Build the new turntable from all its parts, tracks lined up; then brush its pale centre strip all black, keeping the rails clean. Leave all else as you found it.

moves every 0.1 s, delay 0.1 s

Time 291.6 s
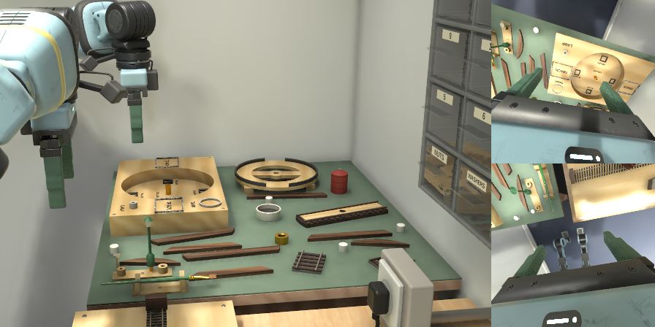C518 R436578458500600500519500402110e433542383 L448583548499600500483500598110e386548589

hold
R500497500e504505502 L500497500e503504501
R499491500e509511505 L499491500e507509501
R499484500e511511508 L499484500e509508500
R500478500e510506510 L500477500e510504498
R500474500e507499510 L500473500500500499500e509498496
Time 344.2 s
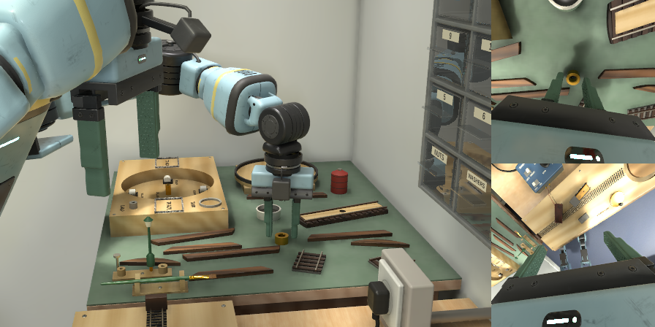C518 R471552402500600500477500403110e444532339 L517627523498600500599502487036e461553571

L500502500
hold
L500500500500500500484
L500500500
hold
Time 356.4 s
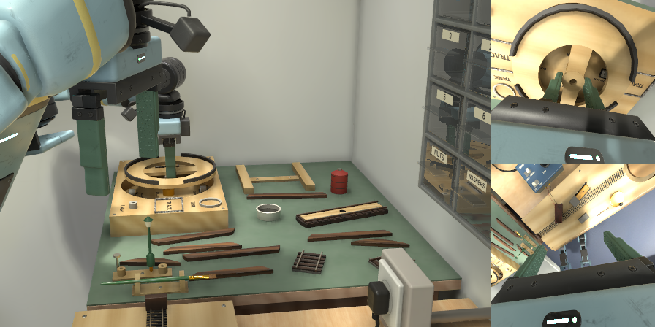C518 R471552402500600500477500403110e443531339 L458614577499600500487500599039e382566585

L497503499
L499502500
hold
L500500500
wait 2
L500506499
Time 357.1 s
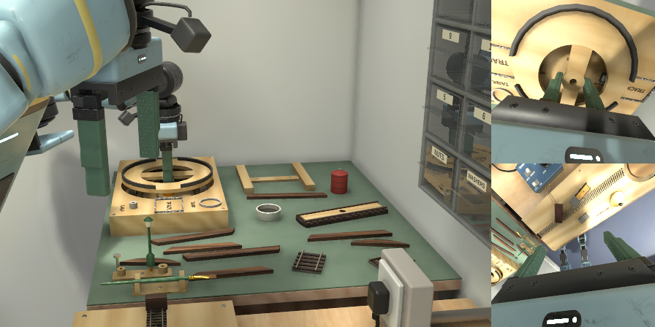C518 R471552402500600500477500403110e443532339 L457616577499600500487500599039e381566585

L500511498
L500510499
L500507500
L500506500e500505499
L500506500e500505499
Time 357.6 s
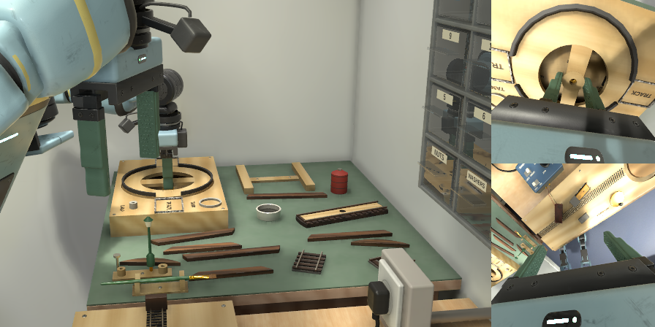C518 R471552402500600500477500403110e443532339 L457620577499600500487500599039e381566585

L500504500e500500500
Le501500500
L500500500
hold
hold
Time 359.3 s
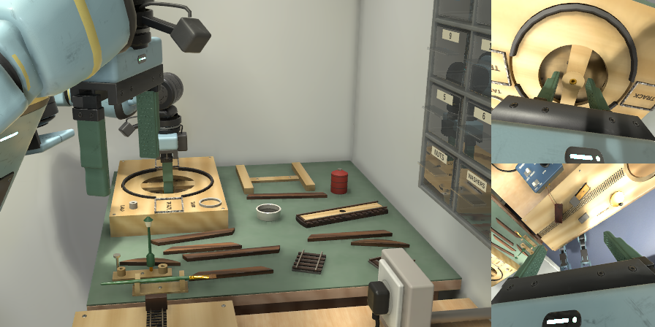C518 R471552402500600500477500403110e443531339 L457620577500600500487500599050e381567585

L523484487500502500497
L535487482500503500500e542496510
L542491477499503500500e551494509
L545496475500503500500e554490507
L546500475500503500496e556488503
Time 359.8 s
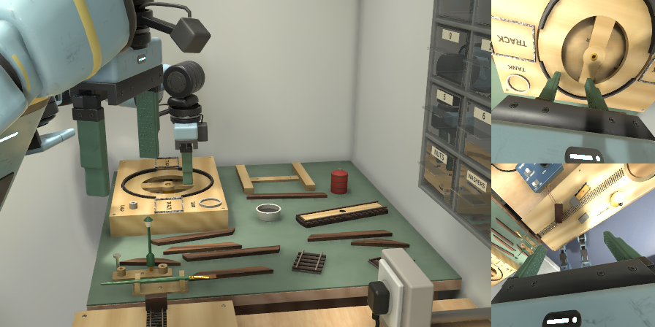C518 R471552402500600500477500403110e443531339 L471614569499600499491500600047e397564589

L546503474500503500500e555489499
L547502474500503499497
L546504475500503500500
L545504475499503500500
L546503474499503499500
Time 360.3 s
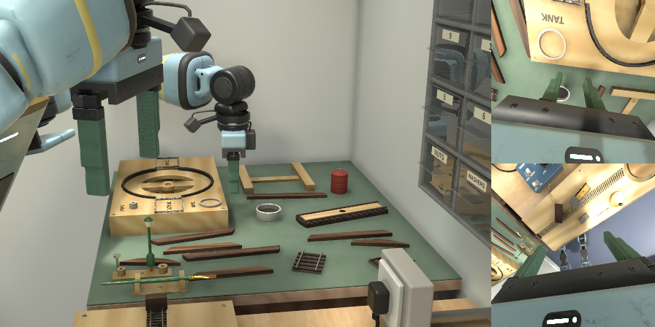C518 R471552402500600500477500403110e443531339 L496615556499600500496500600040e427557588

L546503475500503499495
L546503475500504500500
L546503474500504500500e547490473
L545503475500503499500e544491470
L546503476500503499495e541494467
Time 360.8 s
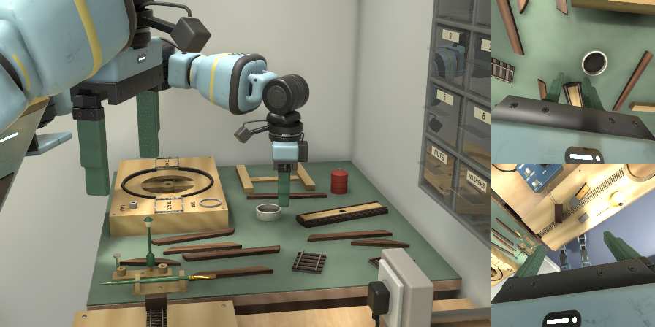C518 R471552402500600500477500403110e443531339 L522617542498600499503501600035e454552577

L545504475500503500500e540498463
L545504475500503499500e538500460
L545504475500503499500
L545504475500503500497
L541506478500503500500
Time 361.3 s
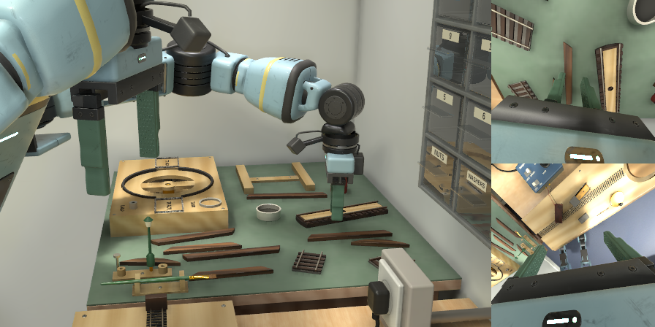C518 R471552402500600500477500403110e443531339 L547619529499600499508501600030e476551556

L534507482
L524506488500501499500
L514504493501501499500
L507502497
L504501499
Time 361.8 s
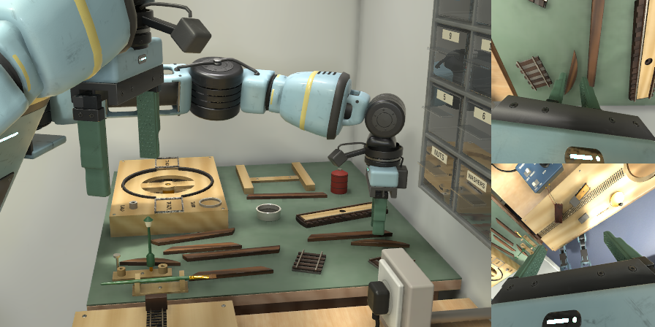C518 R471552402500600500477500403110e443531339 L563622520499600500512500599027e488557531

L503501500
hold
hold
L500501500
hold
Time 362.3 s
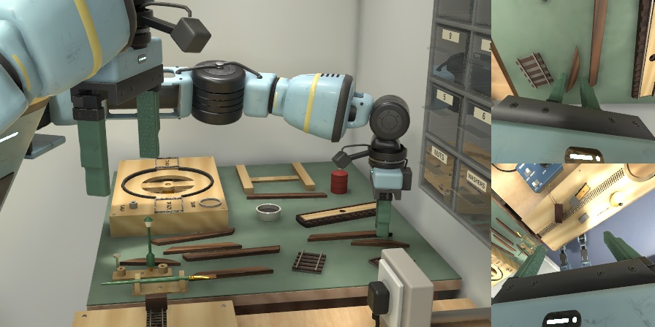C518 R471552402500600500477500403110e443531339 L564622520499600500512500599027e489557529

L500500500
hold
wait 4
L499507502
L499514503
L500516502
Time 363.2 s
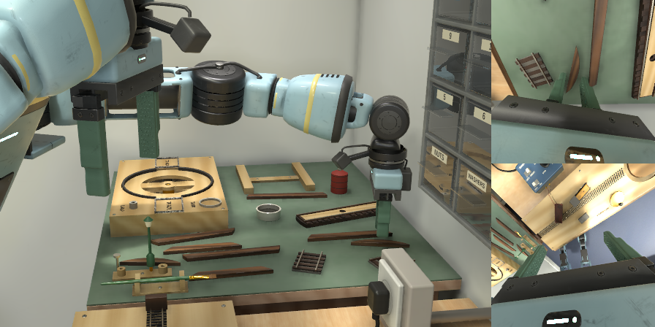C518 R471552402500600500477500403110e443531339 L564623520499600500512500599027e488558530

L501512500
L500507499
hold
hold
L500500500500500500485
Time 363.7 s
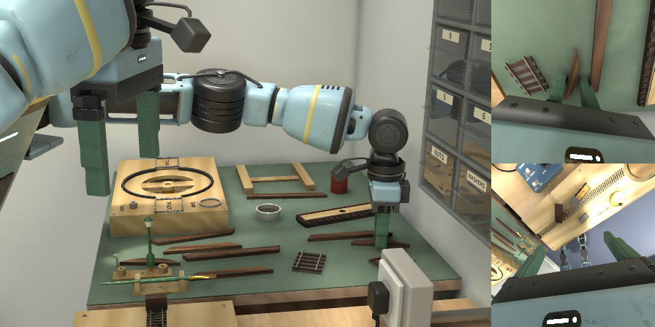C518 R471552402500600500477500403110e443531339 L564629521499600500512500599027e489561528

hold
hold
hold
L500498500
L500495500500500500495
L500492500
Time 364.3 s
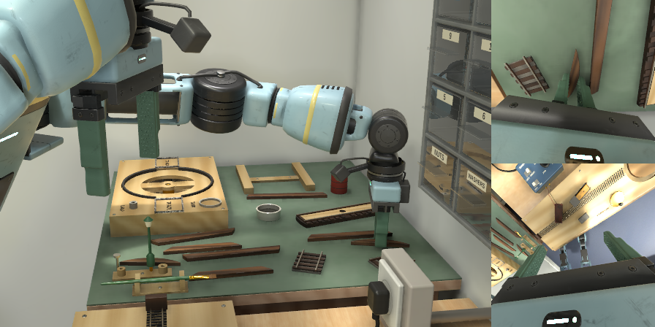C518 R471552402500600500477500403110e443531339 L564629521499600500512500599016e489561528

L500491500
L500494500
L500498500
hold
hold
L498498501500504500500
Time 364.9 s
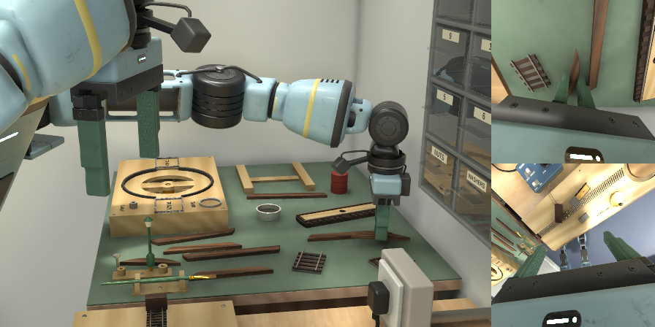C518 R471552402500600500477500403110e443531339 L564625521499600500512500599016e489559529

L497495502500508500500
L496492504500513500500e497492511
L495490504500517500500e495489513
L494489504500519500500
L495488504500520500500
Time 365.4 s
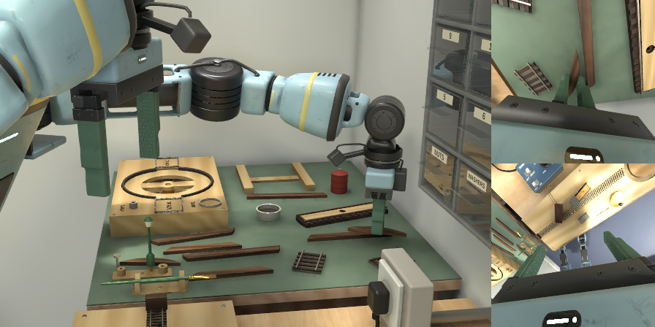C518 R471552402500600500477500403110e443531339 L562622522499600500533500594016e487555536

L495488504500520500500
L494488504500519500500
L494488504500519500500
L495488504500519500500
L495488504500519500500
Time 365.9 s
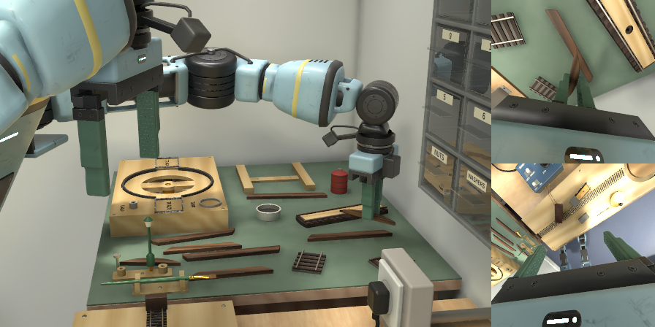C518 R471552402500600500477500403110e443531339 L559616524499600500562500578016e484552541

L494489504500518500500
L495492504500515500500
L497494503500511500500e498493504
L498497501e499495502
L499499500500501500500
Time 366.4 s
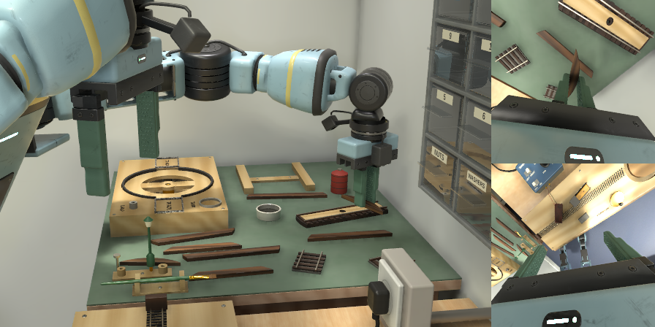C518 R471552402500600500477500403110e443532339 L556611526500600500583500556016e482549545

hold
hold
hold
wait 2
L500500499
hold
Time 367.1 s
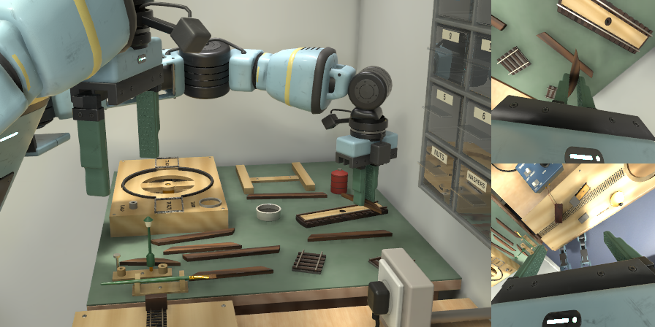C518 R471552402500600500477500403110e443531339 L556611526500600500583500555016e482549545

hold
hold
B498499504
B493496515
B487491531
B481487546
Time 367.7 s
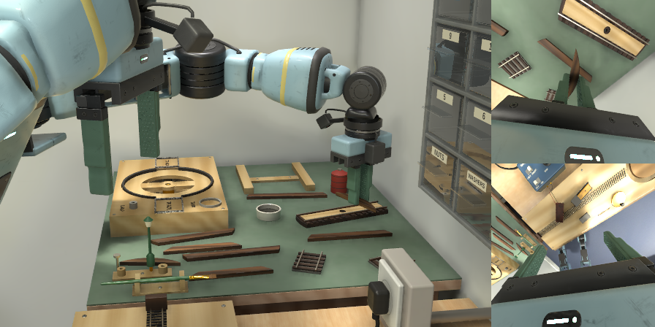C518 R471552405500600500481500402110e445531341 L550611533499600500581500559016e475549549

B476483558
B473481566
B472479569
B472479568
B474481564
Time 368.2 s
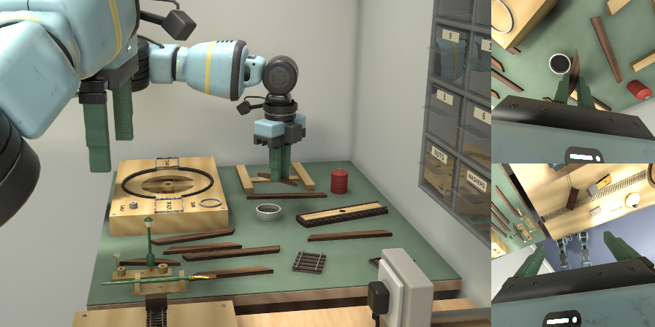C518 R463552421500600500503500400110e452531350 L513611562500600500566500575016e441549561

B478485554
B482488542
B489493527
B496497511
hold
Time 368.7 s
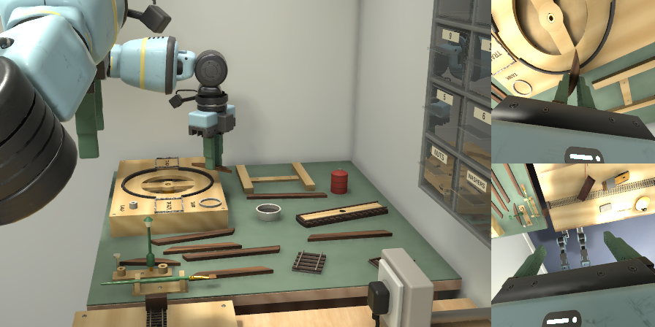C518 R456552430500600500519500402110e457531361 L482610578500600500553500585016e407549565

L502502501
hold
hold
hold
hold
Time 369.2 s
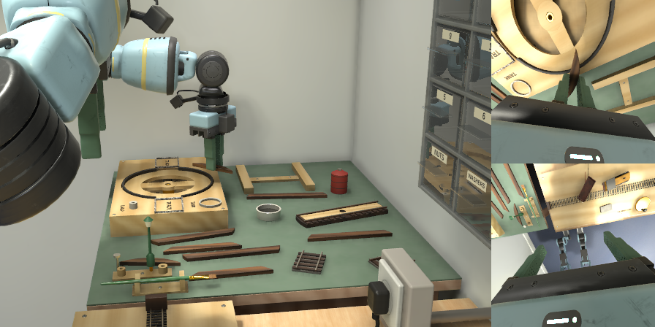C518 R456552430500600500519500402110e457531361 L483610578499600500553500585016e408549565

hold
L498500500500504500500
L496500501500508500500
L495501501500513500500
L494501501500517500500
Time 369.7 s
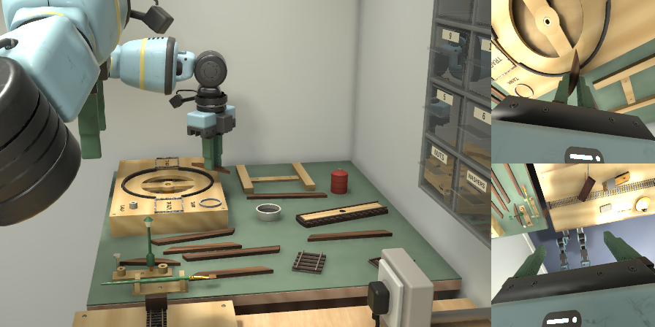C518 R456552430500600500519500402110e457531361 L482611578499600500560500580016e406549566

L492501502500519500500
L492501502500519500500
L492502501500519500500
L493502501500519500500
L494502501500519500500
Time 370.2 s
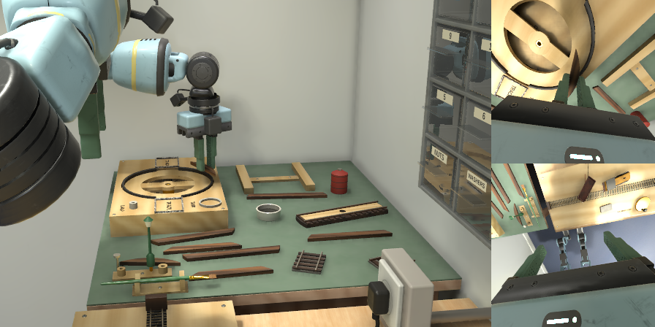C518 R456552430500600500519500402110e457531361 L478612579500600500584500554016e402550569

L494502502501519500500e494498504
L494504501501519500500e493499504
L495504501500518500500e495500503
L496505501500514500500
L498504501500509500500
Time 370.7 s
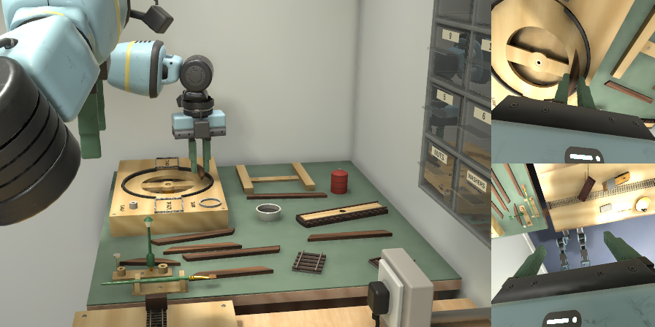C518 R456552430500600500519500402110e457531361 L475613580500600501598500522016e399550571

L499503500500506500500
L500501500500503500500
L500500500500502500500
L500500500
hold
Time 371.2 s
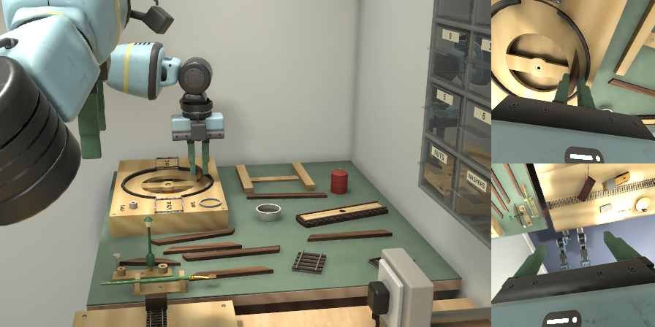C518 R456552430500600500519500402110e457531361 L474614580500600501599500513016e398551572

hold
L500505499
L500510498499500501500
L501510498
L501508499
L501505500
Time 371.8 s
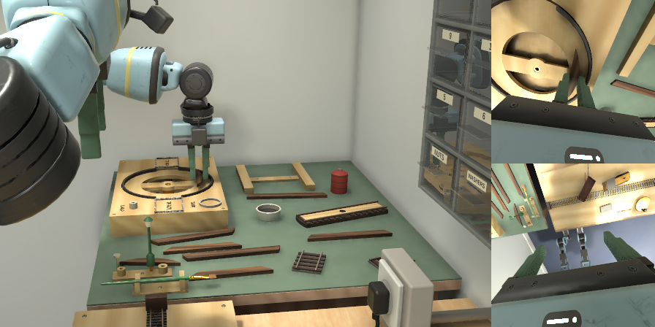C518 R456552430500600500519500402110e457531361 L475618579499600500599501513016e399552571

L500502501500500500510
L500501500500500500506
hold
hold
hold
